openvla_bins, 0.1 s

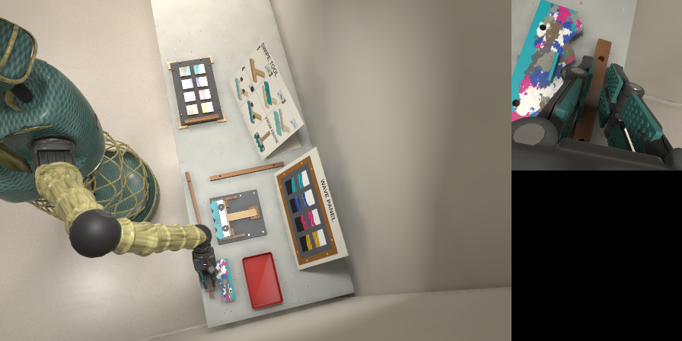R -182 425 1501, 8 83 55, -97 18 -14, 17. Base. Camera 1601, 7 -33 -94

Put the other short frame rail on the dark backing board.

129 124 120 128 128 128 21 128 128 128
